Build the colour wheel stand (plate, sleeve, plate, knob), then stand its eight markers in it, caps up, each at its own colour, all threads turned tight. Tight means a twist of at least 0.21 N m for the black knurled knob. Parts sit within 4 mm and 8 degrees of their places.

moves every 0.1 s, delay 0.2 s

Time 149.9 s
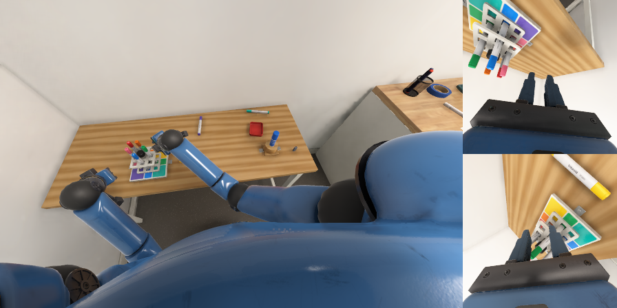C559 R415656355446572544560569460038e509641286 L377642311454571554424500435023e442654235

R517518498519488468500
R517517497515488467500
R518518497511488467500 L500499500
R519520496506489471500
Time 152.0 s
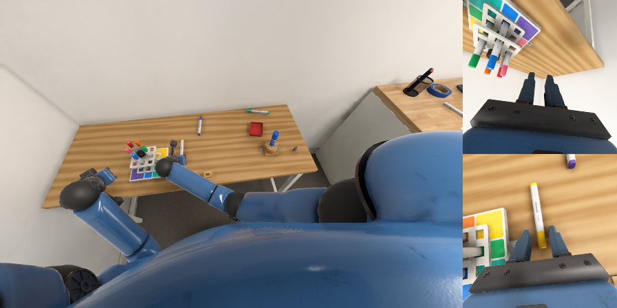C559 R432683355493577564599500511038e507641282 L377642311454571554424500435023e442654235

R500500500
hold
hold
hold
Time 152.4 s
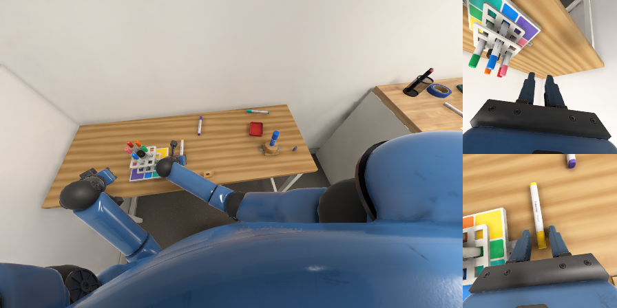C559 R432683355493577564599500511038e507641282 L377642311454571554424500435023e442654235

hold
hold
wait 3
R500493500
R499485500500501502500
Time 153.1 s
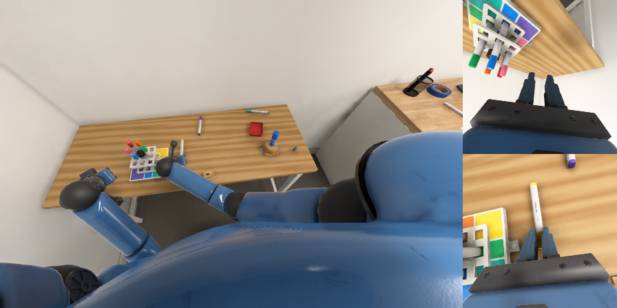C559 R432683355493577564599500511015e507641282 L377642311454571554424500435023e442654235

R497473500499504509500
R494464501498507517500
R492463501495510526500
R491467500492512531500
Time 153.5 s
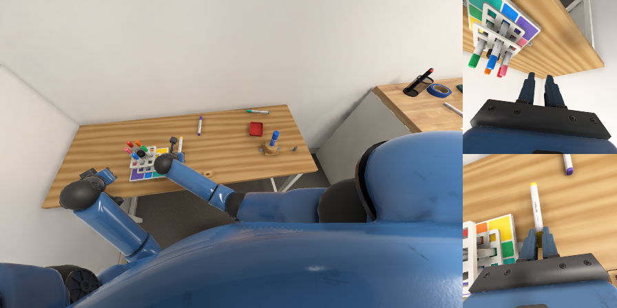C559 R430672356486576563599514505015e508641282 L377642311455571554424500435023e442654235

R490471500489512532500
R490473500485512531500
R489472500481512530500 L500500500
R489473499479511528500
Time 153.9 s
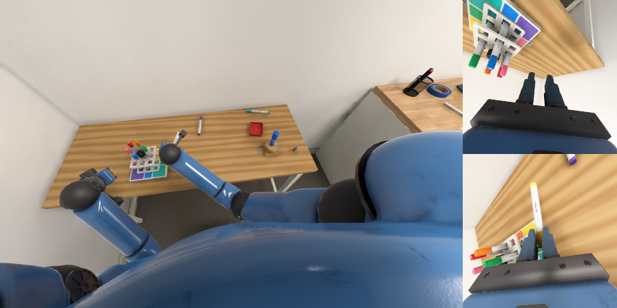C559 R426659356461574555580557481015e513643283 L377642311455571554424500435023e442654235

R489474499476510525500
R488474499473510523500
R488474499471510520500
R487475499469509517500
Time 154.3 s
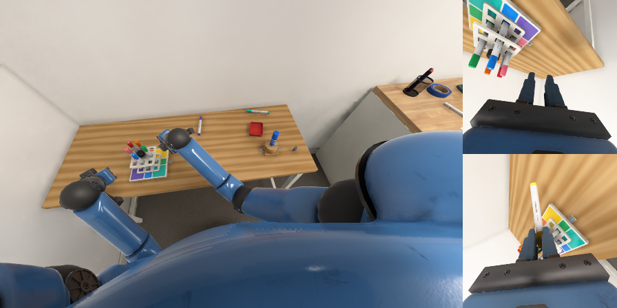C559 R421647355439571537547569445015e513641289 L377642311454571554424500435023e442654235

R486476498467509514500
R485477498466508511500
R483478500466508508500
R480480502467507505500
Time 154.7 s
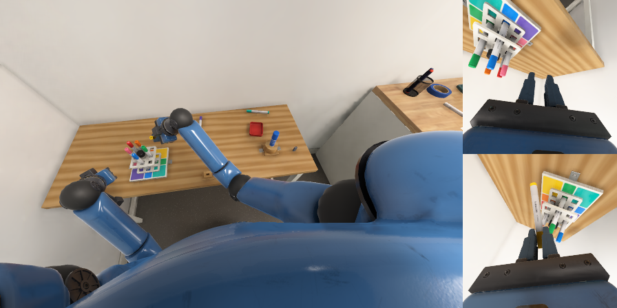C559 R415638354428568515526546415015e510636296 L377642311454571554424500435023e442654235

R474488503474505502500
R472497504483503500500
R479503503491502500500
R488505503
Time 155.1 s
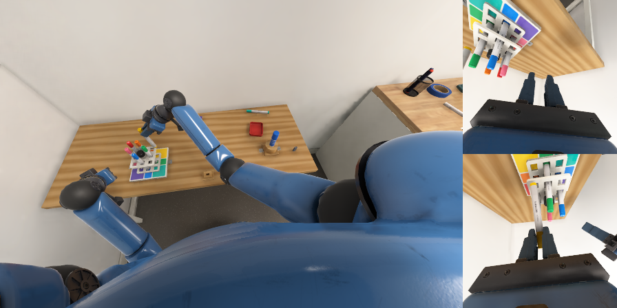C559 R404631356425565490515503401015e500622309 L377642311454571554424500435023e442654235

R495503501
hold
hold
hold
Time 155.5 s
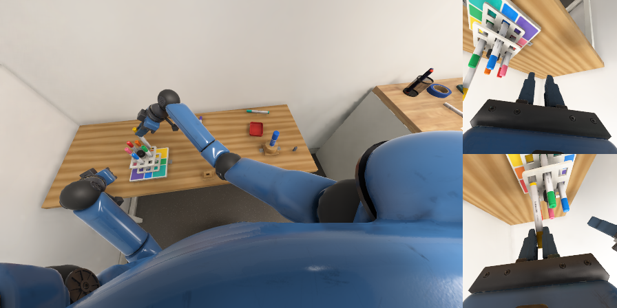C559 R400632357424564489514500401015e499620310 L377642311454571554424500435023e442654235

R500504500
R500508500
R500510500
R500511500
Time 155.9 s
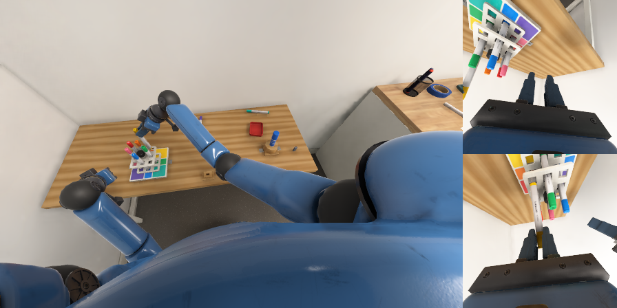C559 R400634357424565489514501401015e499621309 L377642311455571554424500435023e442654235

R501514500
R501517500
R500522500
R500526500
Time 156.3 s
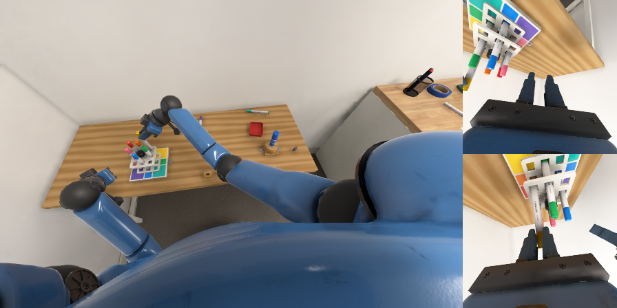C559 R400641357424564489514501401015e500623309 L377642311454571554424500435023e442654235

R500523500
R500517500500500500500
R500512500
R501508500
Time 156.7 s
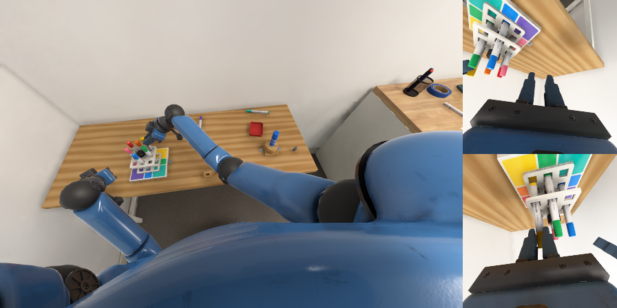C559 R400651357424565489515500401015e501624307 L377642311454571554424500435023e442654235

R501504500
R500502500
hold
hold
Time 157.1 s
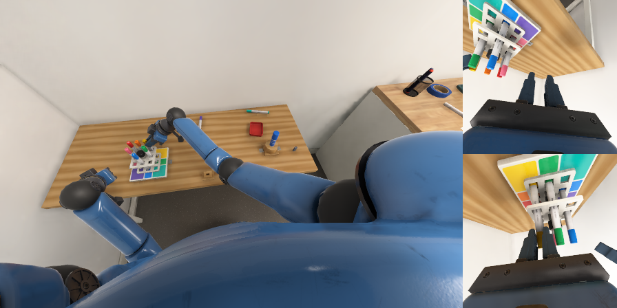C559 R400653357424565489515500401015e501624307 L377642311454571554424500435023e442654235

R500500500500500500510
R500500500500500500508
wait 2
R501498500
R503493500
